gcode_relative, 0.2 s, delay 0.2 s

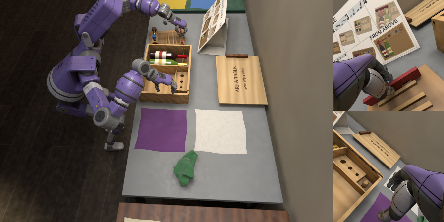R 489 -300 184, 0 0 -100, 100 0 0, 59, tips 15 9 124, 21 84 125, 4 84 125, -12 85 122. L 658 288 51, 6 0 -100, -100 6 -6, 3, tips 15 -38 124, 25 -55 126, 7 -56 125, -11 -43 56. Base. Camera 452 -1133 1202, 2 56 -83, 99 -10 -4

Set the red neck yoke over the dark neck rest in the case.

T1 G91 G1 X0.0 Y0.0 Z0.0 A0.0 B0.0 C0.0 S60.0
T2 G91 G1 X-0.1 Y0.1 Z28.7 A0.0 B0.0 C0.0 S0.0
